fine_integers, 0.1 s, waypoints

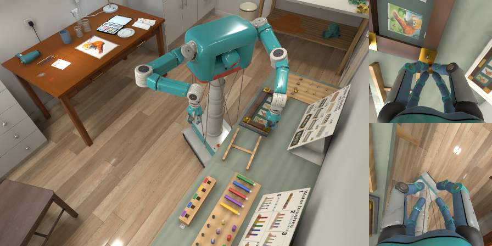R 365 -394 160, 0 -1 -100, -99 -13 1, 36, tips 0 -25 123, 24 0 123, 0 25 123, -25 0 123. L 566 5 83, 1 0 -100, 0 100 0, 12, tips 0 12 122, 13 0 122, 0 -13 123, -14 0 122. Base. Camera 1181 -839 1246, -58 27 -77, 47 88 -4
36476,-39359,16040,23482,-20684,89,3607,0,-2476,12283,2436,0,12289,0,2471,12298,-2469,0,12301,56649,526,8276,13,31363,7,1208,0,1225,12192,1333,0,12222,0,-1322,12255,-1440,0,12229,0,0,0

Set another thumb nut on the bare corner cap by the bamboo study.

36433,-39190,16119,23382,-20793,95,3660,0,-2494,12287,2459,0,12279,0,2514,12286,-2509,0,12246,56780,240,8025,23,31319,-43,0,0,377,11706,-16,0,11467,0,119,11434,-99,0,11507,31,2,-1
